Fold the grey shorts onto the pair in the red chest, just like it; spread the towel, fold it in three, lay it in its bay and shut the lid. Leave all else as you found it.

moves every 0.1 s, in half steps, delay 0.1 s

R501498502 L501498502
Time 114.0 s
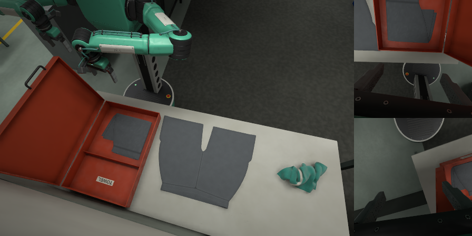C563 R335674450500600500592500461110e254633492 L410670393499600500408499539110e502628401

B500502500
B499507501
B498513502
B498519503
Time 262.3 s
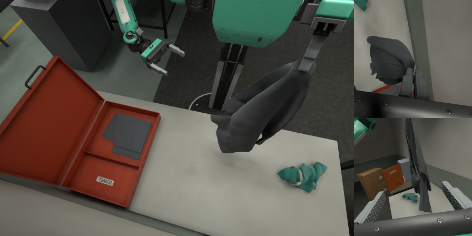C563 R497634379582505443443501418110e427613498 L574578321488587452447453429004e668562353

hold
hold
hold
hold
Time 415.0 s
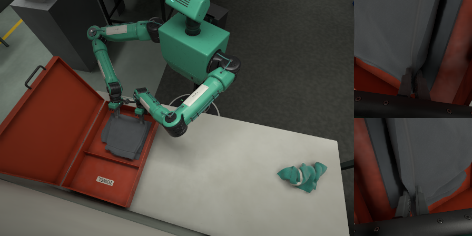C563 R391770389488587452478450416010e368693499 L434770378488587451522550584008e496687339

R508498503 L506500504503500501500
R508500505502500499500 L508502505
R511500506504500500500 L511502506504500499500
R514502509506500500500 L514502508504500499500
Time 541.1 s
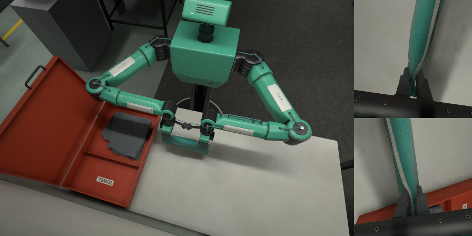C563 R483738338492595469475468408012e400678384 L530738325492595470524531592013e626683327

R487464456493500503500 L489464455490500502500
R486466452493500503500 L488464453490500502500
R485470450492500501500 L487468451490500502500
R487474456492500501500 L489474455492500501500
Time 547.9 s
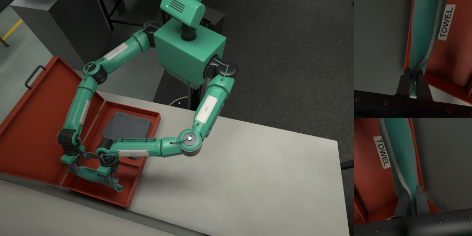C563 R365734293487585449476447419011e388685414 L411734279487585449525553581012e512682315

R485506489 L487506494497496503500
R494502496498498501500 L495502498
hold
hold
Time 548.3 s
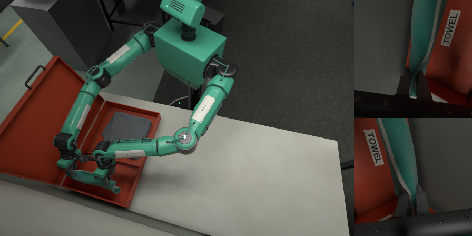C563 R361736289487584447479446419011e393687409 L408736277487584447522554581012e508684317

hold
hold
hold
R504494505
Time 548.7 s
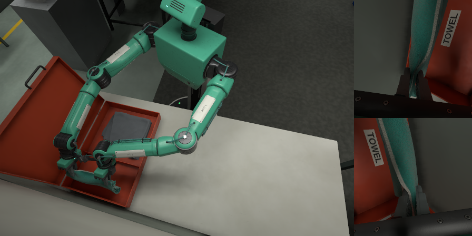C563 R361736289487584447479446419011e392687409 L408736277487584447522554581012e508684317

R505494507
L501496502499498503500
hold
hold
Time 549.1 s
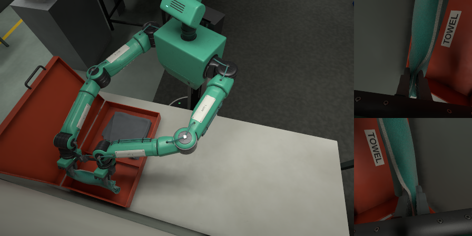C563 R361736290486584447479446419011e392686410 L408736277486584447521555581012e508684317

hold
R503502501 L502502499
R501506497 L500508496
R500512494499500503500 L499514492
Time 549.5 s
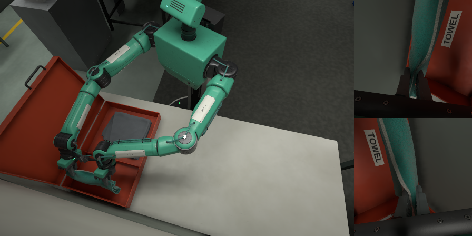C563 R361737289487584447479446419011e393687409 L408737277486584447521555581012e508685318

R499518492 L498518490498500501500
R498524490496500501500 L500524489496500501500
R499528492 L500528489
R500530494 L498530490e489514511
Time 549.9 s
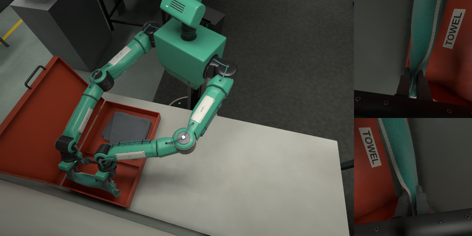C563 R360742287486583446479444420011e396689406 L407742274486583446521556580012e507687318

R500530496496500501500 L500532494496498501500
R503530501 L501530497
R501530504 L501530502
R505530507 L500530506499500503500
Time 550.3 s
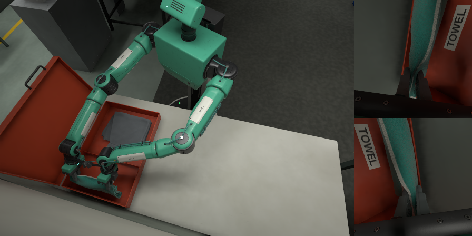C563 R359749285486582445479443420011e401693403 L407749273486582445521557580012e506690319

R507532512499500503500 L503532507
R507530517 L506532509
R505528519500500500500 L505530513500500500500
R509528522504498499500 L507528519502500499500
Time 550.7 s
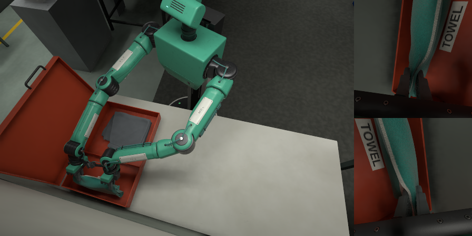C563 R360758287485582445479443421011e400698404 L407758275485582445521557580012e506695320

R510526526 L509526522
R512524530504500499500 L508524527504498500500
R511522532506500498500 L509522529506498500500
R511524532506500498500 L509524529506500498500
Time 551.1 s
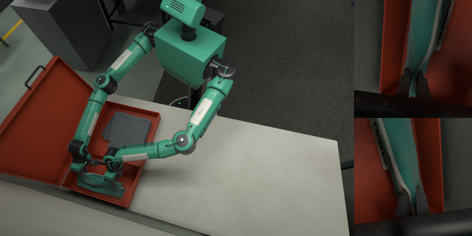C563 R361764292486584448479446418011e395701409 L408764280486584448521554582012e507698320

R510524531506500498500 L509526529506500498500
R509526529508500499500 L508526527508498499500e494510507
R509526529510500498500 L508524527510498498500
R511526528512500497500 L508524527512500497500
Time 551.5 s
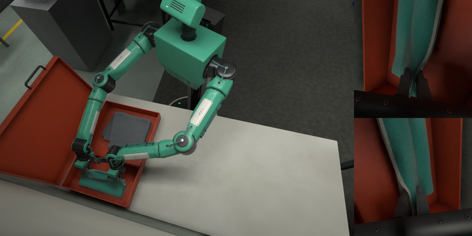C563 R363769297487587452478450416011e393702412 L410769285487587452522550584012e508700320

R508524527512500497500 L508526527512500497500
R508520525509500496500 L509524522510500498500
R506518521507500497500 L507518519507500497500
R505512517506500498500 L506512515507500497500
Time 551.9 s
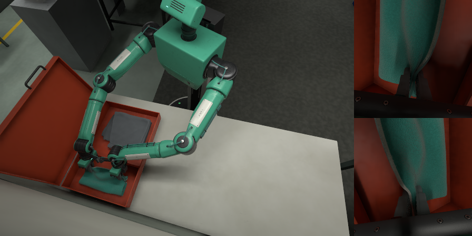C563 R364775302489590458477457413011e392704414 L411775289489590458523543587012e508703321

R505508513504500500500 L504508511
L504504505
R503500503502500499500 L503500503502500499500
R503498503
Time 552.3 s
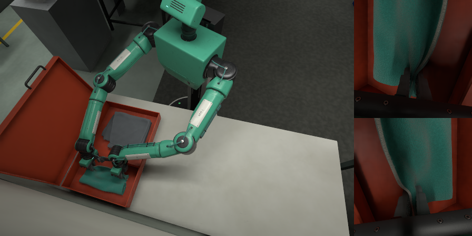C563 R364777303489591460477459412012e392705414 L411777291490591461523541588012e508704321

hold
hold
R501498504500500500530 L503498501500500500530
hold
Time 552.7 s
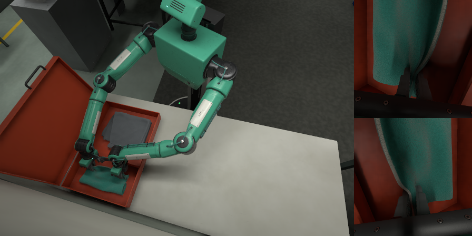C563 R364777303490591461477459412013e392705414 L411777291490592461523540589015e508704321

hold
hold
hold
hold
R507494506 L505496507
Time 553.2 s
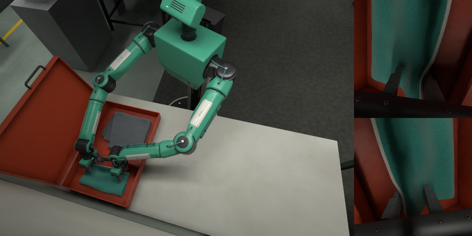C563 R364777304490591461477459412042e392705414 L412777291490592461523540589042e508705321

R511492513 L510494513
R514490518 L515490518
R517486521 L518486519
R520480522 L520480518
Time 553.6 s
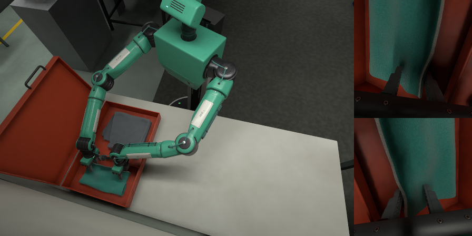C563 R366776306489591461477459412042e389704417 L414776294490592461523540588042e510704320

R519474521502500499500 L520474518
R515466518504500499500 L518466514502500499500
R514458514504500499500 L515460511504500499500
R513456510504500499500 L512458508504500500500e507476491
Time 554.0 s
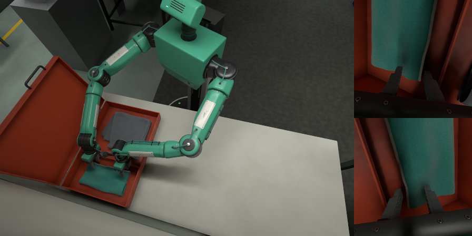C563 R370768310490592462477461411042e383699423 L417769298490592462523539589042e515701316

R508458505506500498500 L512458504506500498500
R508458503506500500500 L510458503506500498500
R509460501508500499500 L509460501507500497500
R506458500507500497500 L508460499507500497500
